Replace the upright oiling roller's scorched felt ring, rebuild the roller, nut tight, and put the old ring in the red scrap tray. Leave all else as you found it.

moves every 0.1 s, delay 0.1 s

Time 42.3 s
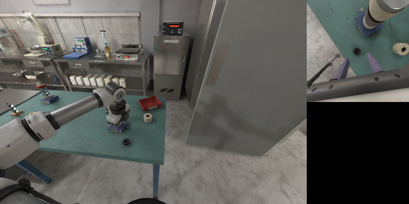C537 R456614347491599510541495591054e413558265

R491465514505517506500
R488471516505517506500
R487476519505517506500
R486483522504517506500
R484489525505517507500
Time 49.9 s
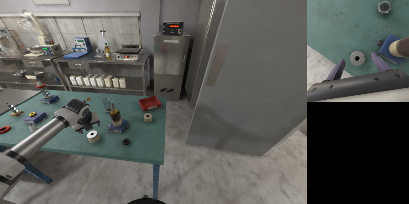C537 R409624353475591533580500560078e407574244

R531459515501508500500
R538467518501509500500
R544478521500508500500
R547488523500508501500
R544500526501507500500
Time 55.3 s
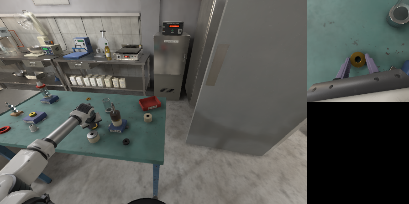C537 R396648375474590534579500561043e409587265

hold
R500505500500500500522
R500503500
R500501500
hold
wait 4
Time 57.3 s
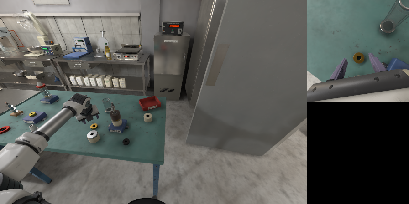C537 R397630375475590535580499560065e409579264

R511446501500504501514
R516448501500504501500
R521450501501505500500
R528454501501505500500
R535460501501505501500
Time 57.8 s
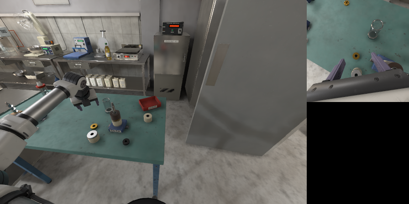C537 R407600375477589539585499553079e411563264

R544470502501506501500
R550480502501506500500
R553492502501505500500e504494510
R551504502501505501500e503500511
R537524501
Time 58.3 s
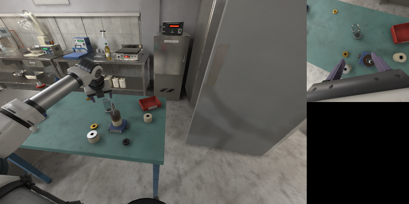C537 R432592376479588543590500544079e414558268

R520541501500502500500
R508552501
R503553501
R500547500500501500500
R500538499
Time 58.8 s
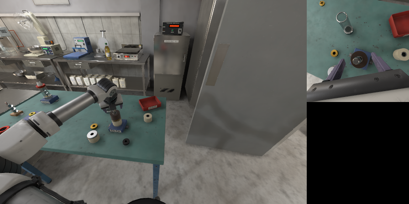C537 R437614377480588543591500542079e412565269

R499526500
R500517500
R500508500
hold
R500500500
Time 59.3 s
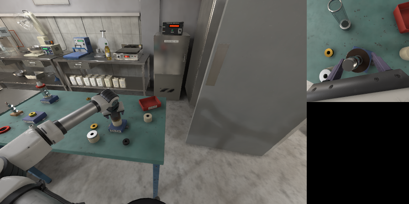C537 R437624377480588543591500542079e411572269

R500500500500500500470
hold
hold
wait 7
R499496500
R499490500
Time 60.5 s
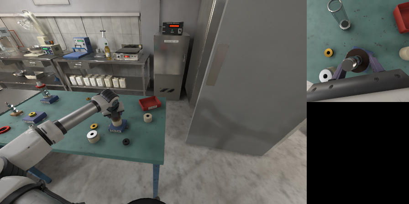C537 R437624377480588543591500541059e411572269

R499478500
R500466500501500500500
R500457500
R499448499
R500447499
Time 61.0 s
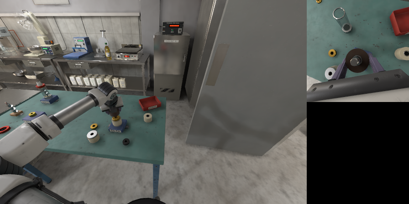C537 R437613377481588543591500542059e412567269

R500450499
R500457499
R501461501
R510473510500502500500
R520479523500505500500
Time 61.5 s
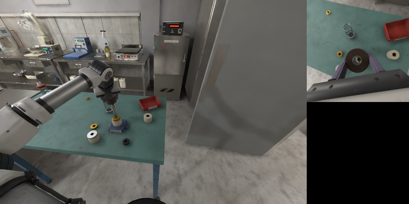C537 R437591377480588544591500542059e414556270

R531486534500506500500
R536492539500506500500
R539499541501506500500
R539502542501506500500
R539504542501506500500
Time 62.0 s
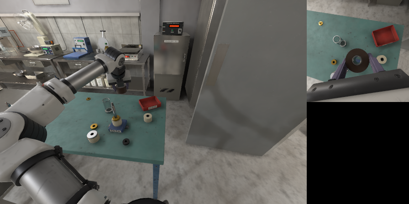C537 R452584393485588545594500533059e424552287

R538507542500507500500
R538511541500507500500
R537515540501507500500
R536521538501507500500
R534526537501507500500
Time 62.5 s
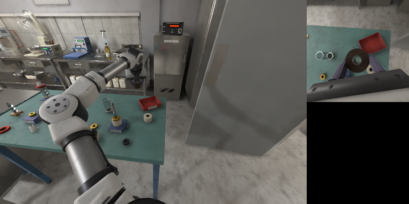C537 R474589417491588547598500520059e442557312

R530534533501506500500
R526540529501506500500
R521547523500506500500
R516550517500506500500
R510550511501505500500
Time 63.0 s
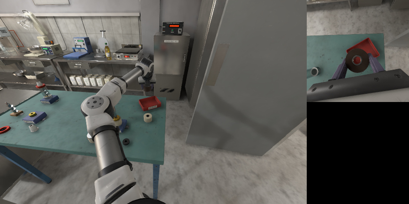C537 R487606431496588547599500510059e453566322

R505545506501504500500
R502534502
R501522500
R500510499
hold
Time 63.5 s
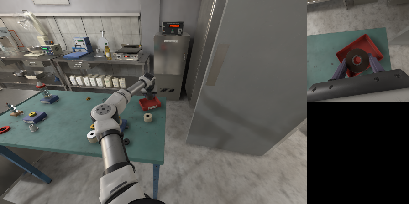C537 R490627435498588548600500504059e454576324

R499500500
hold
R500501501
R500505503
R499512506
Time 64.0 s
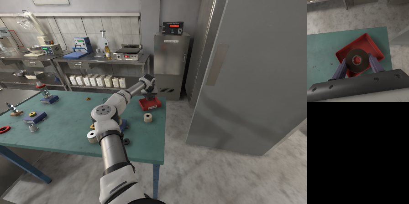C537 R490628435498588548600500504059e454577324

R498525508
R498534508
R499533505
R499526502
R499519500
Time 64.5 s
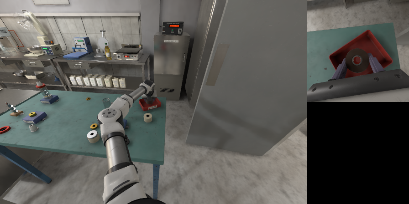C537 R489640438498588548600500504059e457583326

R500514500
hold
R500505500
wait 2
R500502500500500499513
R500501500
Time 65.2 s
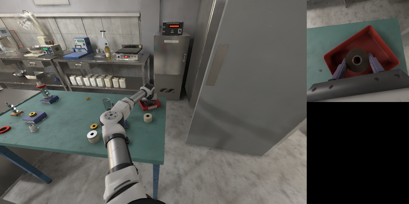C537 R489645438498588548600500504059e458586326

R500500500
R500499500500500500500
hold
hold
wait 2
R500495500
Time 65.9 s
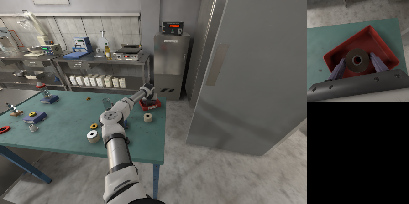C537 R489645438498588548600500504072e457586326

R500488500
R500475500
R500465496500500500508
R500463483499500500500
R499467469
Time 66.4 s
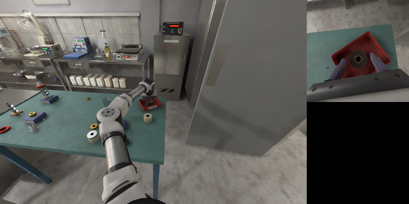C537 R489634437498588548600500504073e456581325

R498477458499499500500
R498486451e463490475
R498494448e464494473
R498499448499500500500
R498504448
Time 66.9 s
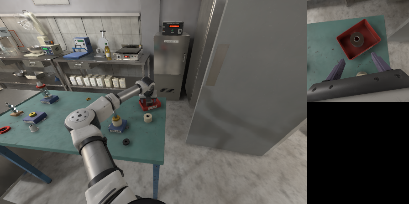C537 R488625411498588547600500505080e436573311

R498507451499499500500
R499513462
R499519475
R500519487
R500513495499500500500
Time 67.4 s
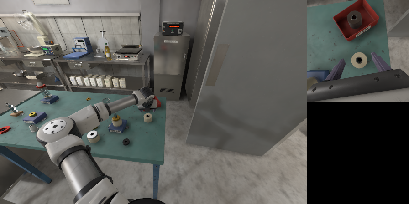C537 R488631395497588547600500506080e428574302

R501507499
R501504500
hold
hold
hold
R500506501
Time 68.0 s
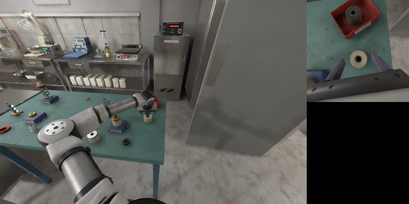C537 R488634394497589546600500506080e427575302

R500514501
R500523501
R499527501
R500525500
R500517500
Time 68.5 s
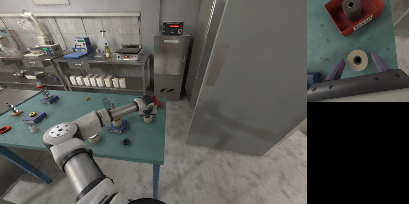C537 R488643394497589546600500506080e428580302

R500508500
hold
hold
R500500500500500500470
hold
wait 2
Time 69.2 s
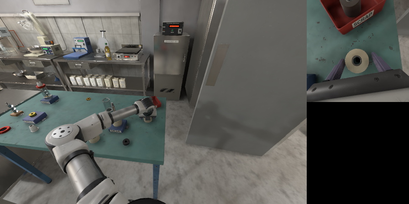C537 R488647394497589546600500506079e428582303

hold
hold
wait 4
R500494500
R500485500
R499471500500499500500
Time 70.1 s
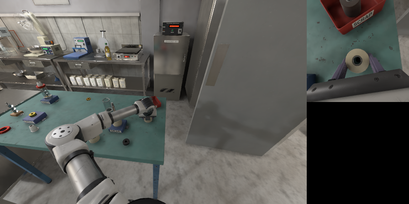C537 R488646394497589546600500506059e428582302

R499459500
R498450499499497500500
R496446498499496500500
R493444497500495500500
R489445496500495500500
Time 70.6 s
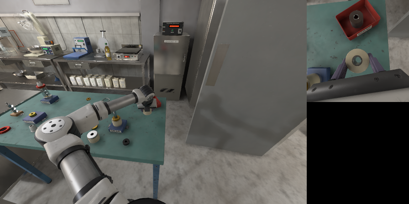C537 R487625394495589545599500510059e428571301

R483447495500494500500
R477449493500493500500
R471454491500493500500
R465459489500493500500
R458467487500492500500
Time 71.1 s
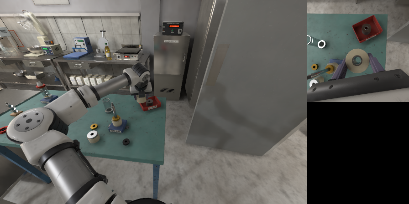C537 R477598391491589545598500521059e426557295

R453474485500492500500
R449483483500493500500
R448490482500493500500
R448498483500493500500
R452505484500493500500
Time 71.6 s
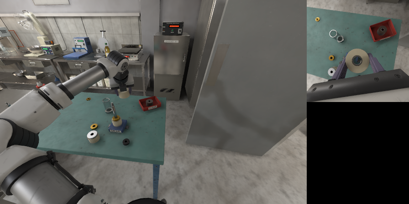C537 R453586382485589543594499534059e419553280

R465512488500495501500
R479516493500496501500
R491516498
R498512499
R500507500
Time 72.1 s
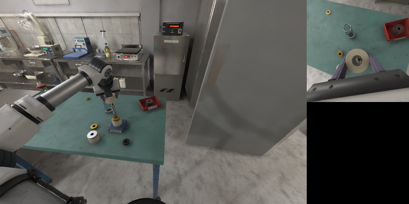C537 R437592377481589542591500542059e414557270

R500503500
hold
hold
hold
R500505500
R501511500
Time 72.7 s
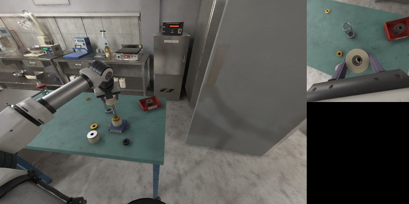C537 R437594377481589542591500542059e414558270

R501516500
R500517500
R500516500
R500513500
R500509500
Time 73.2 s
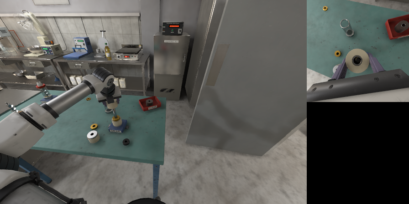C537 R437601377481589542591500541059e413561270

hold
hold
hold
R500510500
R500516500
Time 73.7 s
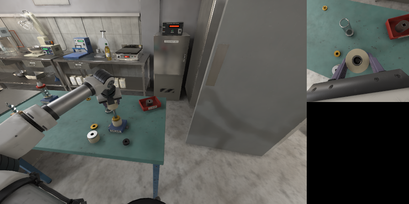C537 R437602377481588543591500542059e413562270

R500526501
R500533501
R500538501
R500539500
R500536500
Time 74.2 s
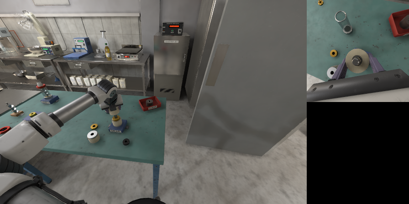C537 R437614377481588543591500542059e412567270

R500531500
R500524501
R500519501
R500513501
hold
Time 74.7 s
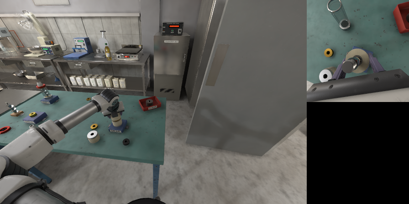C537 R437624377481588543591500541059e411572271

hold
R500505500499500499520
R500501500
R500500500
hold
hold
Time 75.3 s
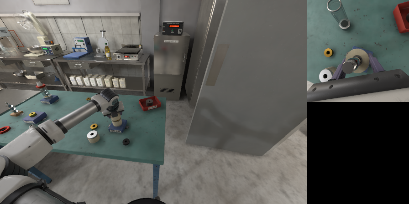C537 R437624377481589542591500541069e411572270

hold
hold
hold
R501495497
R503489492
R507478484
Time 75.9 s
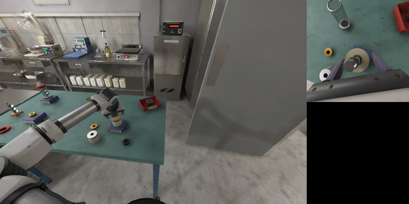C537 R438623376481589542591500542079e411572270

R510469477
R510462472
R506461472500498500485
R485469484499496500500
R462481499499494500500
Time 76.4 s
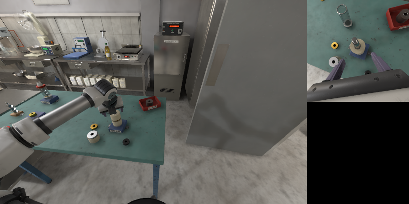C537 R441606364480589542590500543079e410563261

R448492511499494499500
R446499515499494499500
R446502516499494500500
R447504516499494500500
R448511516500494500500
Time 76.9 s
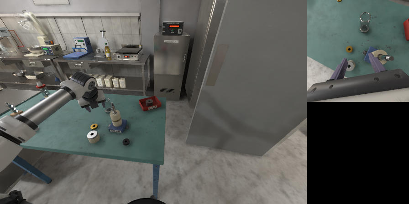C537 R415603369478590537585499552064e410563259

R452520515500494500500
R465534511500495501500
R479545507500496501500e497527506
R491553503500497500500e497528503
R498554501500498500500e498526502
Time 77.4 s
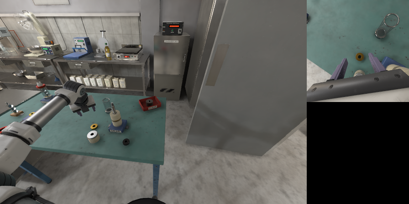C537 R397619375475590535580500560064e410571264

R500547500e498523500
R501538500500499500500
R501526500
R501519499
R500508500
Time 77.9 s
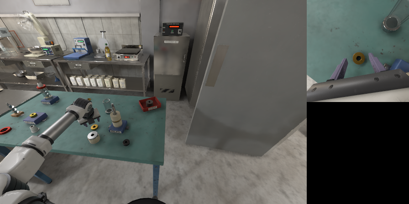C537 R397640375474591534579500561064e409584265

hold
hold
R500503500
R500508500
R500514501
R500517501
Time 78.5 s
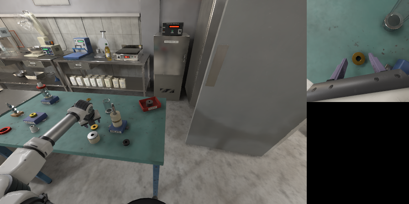C537 R397644375474591534579500561064e409586265

R500515501
R500511500
hold
hold
R500500500
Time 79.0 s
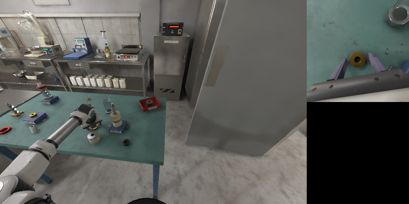C537 R397649375474591534579500561064e409588265

R500500500500500500470
hold
hold
hold
hold
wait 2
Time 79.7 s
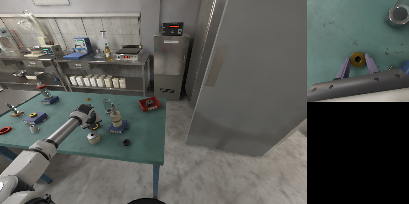C537 R397649375474591534579500561043e409588265

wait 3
R500494500
R500485500
R500470500
R500457500500501500500
R502448500500502500500
R504444500500503500500
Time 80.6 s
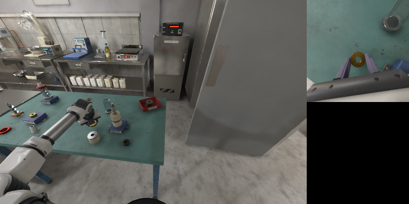C537 R397639375474591534579500561043e409583265

R507443500500504500500
R510444501500504500500
R515445501500504500500
R520447501500505500500
R527451501500505500500
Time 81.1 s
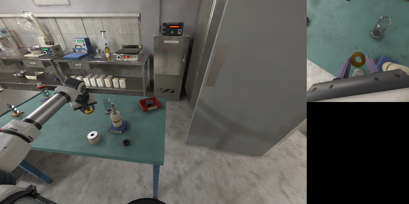C537 R401610375477590536583500556043e410569265

R535457501500506500500
R544467501500506500500
R550476501500506500500
R553488502500505500500
R551499502500505500500
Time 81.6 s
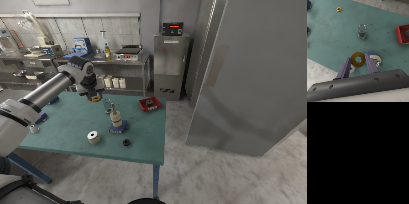C537 R423589376480590538589500546043e414556269

R539511501500504500500
R523517500500503500500
R510517500
R503513500
R500507500
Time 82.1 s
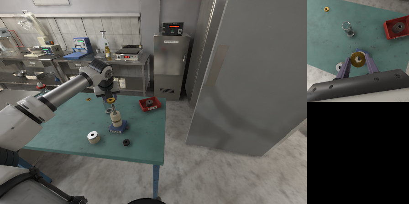C537 R437594377482590539591500541043e415557271

R500503500
R500501500
hold
hold
hold
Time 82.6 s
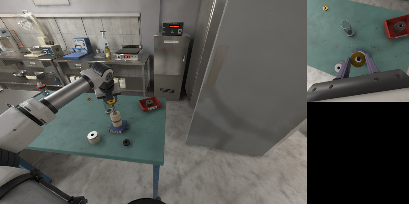C537 R437596377482590539591500541043e414558271

R500504500
R500509500
R500513500
R500515500
R500515500
R500517499e497512500
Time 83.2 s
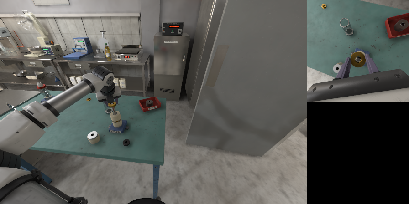C537 R438602377482590539591500541043e413561271

R500520499
R500523500
R500523500
R500523500
R500518500
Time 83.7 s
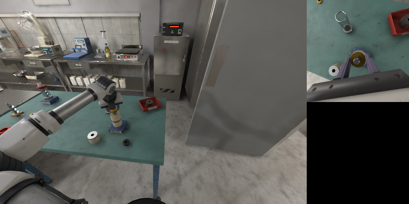C537 R438612377482590539591500541043e412567271

R500513500
R500506500
hold
hold
R500501500499500500522
R500500500
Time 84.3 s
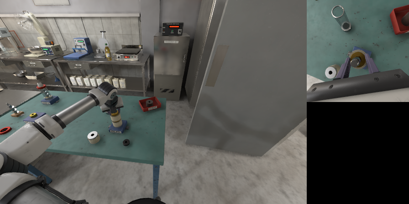C537 R438617377482590539591500541043e412570271

hold
hold
hold
hold
hold
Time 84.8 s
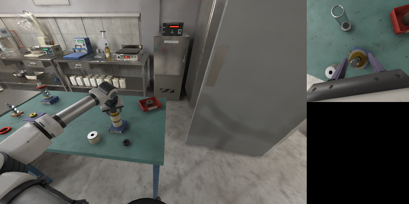C537 R438617377482590539591500541065e412569271

hold
R501495496
R503489491
R503481483500499500500
R499476477500497500515
R483480473500494500500
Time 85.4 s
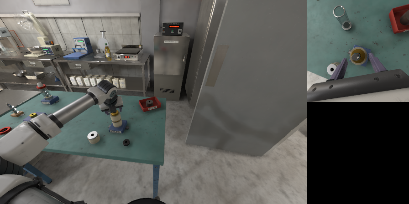C537 R439612372482590539591500542065e411565266

R465488472499492499500
R454497473499492499500
R452505475499492500500
R455515478499492500500
R458524480499491500500
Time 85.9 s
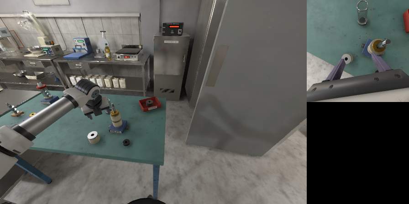C537 R422608359478591536585500553080e409565252

R467535485500492500500
R477542489500493500500
R488541494500495500500
R496535498500496500500
R500525500
